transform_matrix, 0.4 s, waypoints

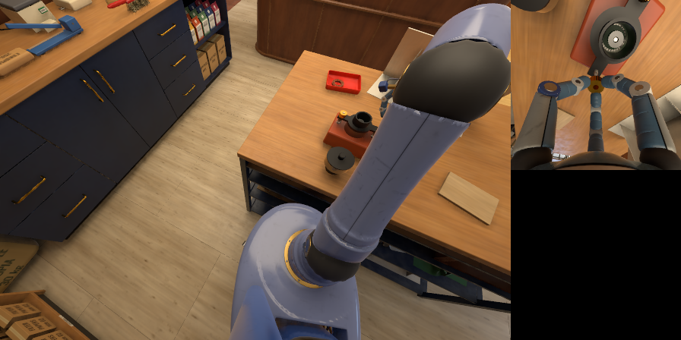R 494 -210 173, 0 0 -100, 91 -41 0, 19, tips 0 -18 146, 16 9 146, -15 9 146. Base. Head 8 62. Camera 4 160 627, 47 6 -88, 14 -99 0
matrix: 0.405 0.914 0.002 0.494 0.914 -0.405 0.002 -0.210 0.003 0.001 -1.000 0.173; gripper: 0.019; thumb: 0.000 -0.018 0.146; index: 0.016 0.009 0.146; middle: -0.015 0.009 0.146
base: 0.000 0.000 0.000
head: 0.138 1.081

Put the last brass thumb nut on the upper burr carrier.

matrix: 0.405 0.914 0.002 0.494 0.914 -0.405 0.005 -0.211 0.006 -0.001 -1.000 0.170; gripper: 0.004; thumb: 0.000 -0.011 0.143; index: 0.006 0.003 0.141; middle: -0.007 0.004 0.141
head: 0.135 1.080
